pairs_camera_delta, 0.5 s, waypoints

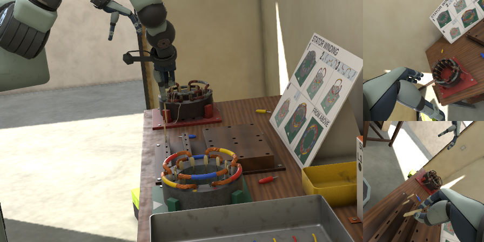R -46 -65 1461, 9 95 30, 1 -30 95, 1, tips 12 29 105, 13 49 105, 5 36 61, -8 34 54. L -179 -274 1796, 11 94 31, -92 21 -32, 81, tips 13 10 103, 18 -89 104, 3 -89 105, -11 -90 102. Base. Camera 574, -10 -95 -31

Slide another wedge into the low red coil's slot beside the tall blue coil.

R: position x=+75 y=+42 z=-185 rotation rx=+3.9 ry=+26.6 rz=+8.5 grip=-1 thumb thumb_x=+0 thumb_y=+1 thumb_z=+0 index index_x=+0 index_y=-1 index_z=+0 middle middle_x=+0 middle_y=+0 middle_z=+0 ring ring_x=+0 ring_y=+0 ring_z=+0 | L: position x=+1 y=+0 z=-2 rotation rx=+0.1 ry=+0.0 rz=+0.0 | base forward=+0 left=+0 turn_left=+0.0
